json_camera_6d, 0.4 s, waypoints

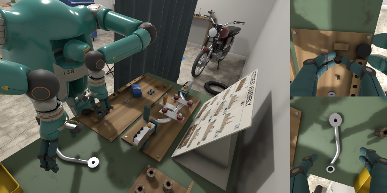R -256 165 495, -9 81 58, -14 56 -81, 106, tips 0 -62 146, 12 61 147, -12 61 147. L -197 68 686, -9 82 57, -83 -37 40, 13, tips 0 16 144, 12 -15 146, -12 -15 146. Base. Camera 1346, 9 -81 -57
{"right": {"position": [-0.256, 0.165, 0.495], "rotation": [0.985, 0.159, -0.062, -0.142, 0.563, -0.814], "gripper": 0.106, "thumb": [0.000, -0.062, 0.146], "index": [0.012, 0.061, 0.147], "middle": [-0.012, 0.061, 0.147]}, "left": {"position": [-0.197, 0.068, 0.686], "rotation": [-0.543, 0.440, -0.715, -0.835, -0.374, 0.404], "gripper": 0.013, "thumb": [0.000, 0.016, 0.144], "index": [0.012, -0.015, 0.146], "middle": [-0.012, -0.015, 0.146]}, "base": [0.000, 0.000, 0.000]}

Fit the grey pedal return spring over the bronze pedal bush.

{"right": {"position": [-0.257, 0.177, 0.503], "rotation": [0.984, 0.164, -0.070, -0.151, 0.561, -0.814], "gripper": 0.079, "thumb": [0.000, -0.052, 0.145], "index": [0.012, 0.042, 0.145], "middle": [-0.012, 0.042, 0.143]}, "left": {"position": [-0.176, 0.012, 0.650], "rotation": [-0.608, 0.408, -0.681, -0.789, -0.408, 0.460], "gripper": 0.000, "thumb": [0.000, -0.015, 0.126], "index": [0.012, 0.010, 0.133], "middle": [-0.012, 0.013, 0.132]}, "base": [0.000, 0.000, 0.000]}
